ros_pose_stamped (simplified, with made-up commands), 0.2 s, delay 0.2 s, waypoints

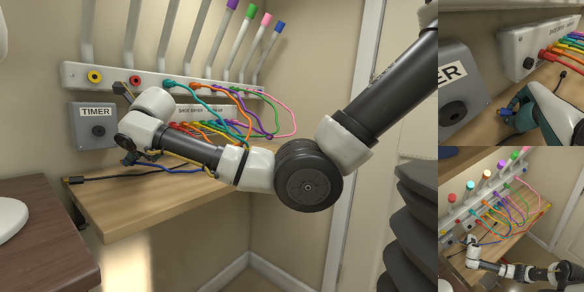R 643 -405 815, 63 -2 -78, -9 -100 -4, 6, tips 13 31 125, 16 58 126, 7 45 62, -10 43 55, -22 42 50. Base. Camera 314 110 979, 16 -97 -20, -99 -17 3
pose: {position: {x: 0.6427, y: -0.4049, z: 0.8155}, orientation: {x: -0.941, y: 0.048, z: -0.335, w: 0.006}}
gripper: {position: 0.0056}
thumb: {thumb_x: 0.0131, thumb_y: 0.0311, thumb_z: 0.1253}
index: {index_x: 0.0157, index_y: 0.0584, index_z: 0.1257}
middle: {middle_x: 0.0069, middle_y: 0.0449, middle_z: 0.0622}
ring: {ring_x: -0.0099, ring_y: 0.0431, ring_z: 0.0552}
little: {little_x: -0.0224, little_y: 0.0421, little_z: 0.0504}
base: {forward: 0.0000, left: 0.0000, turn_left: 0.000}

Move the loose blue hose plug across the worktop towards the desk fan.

pose: {position: {x: 0.6397, y: -0.4022, z: 0.8188}, orientation: {x: -0.942, y: 0.040, z: -0.334, w: 0.009}}
gripper: {position: 0.0000}
thumb: {thumb_x: 0.0161, thumb_y: 0.0506, thumb_z: 0.1191}
index: {index_x: 0.0182, index_y: 0.0430, index_z: 0.1205}
middle: {middle_x: 0.0069, middle_y: 0.0449, middle_z: 0.0620}
ring: {ring_x: -0.0100, ring_y: 0.0432, ring_z: 0.0549}
little: {little_x: -0.0218, little_y: 0.0422, little_z: 0.0509}
base: {forward: -0.0002, left: 0.0001, turn_left: 0.000}
